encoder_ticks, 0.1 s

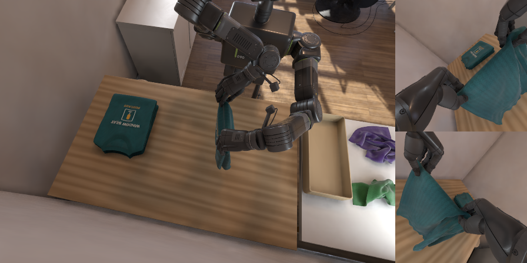R joints 141 3 -109 105 -71 102 -41, 373 -32 361, 7 -10 -99, 59 -80 12, 2, tips 21 62 116, 23 80 129, 4 78 127, -12 76 122, -27 78 109. L joints 87 10 -43 57 90 -92 -41, 559 4 362, 1 -13 -99, -6 99 -14, 5, tips 15 -31 125, 21 -51 126, 2 -50 126, -13 -48 122, -28 -48 109. Torso joints 311. Base. Camera 836 -7 1070, -38 -13 -92, -31 95 -1
3657,2087,805,3240,1238,3210,1579,2,21,62,116,23,80,129,4,78,127,-12,76,122,-27,78,109,3041,2158,1560,2694,3071,998,1587,5,15,-31,125,21,-51,126,2,-50,126,-13,-48,122,-28,-48,109,311,0,0,2048

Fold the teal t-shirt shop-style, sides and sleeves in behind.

3668,2128,818,3289,1202,3192,1537,0,20,75,106,22,65,128,4,73,126,-13,75,122,-27,78,109,3036,2173,1564,2730,3061,1016,1635,0,20,-72,106,18,-28,115,5,-37,119,-12,-47,121,-28,-48,109,311,0,0,2048
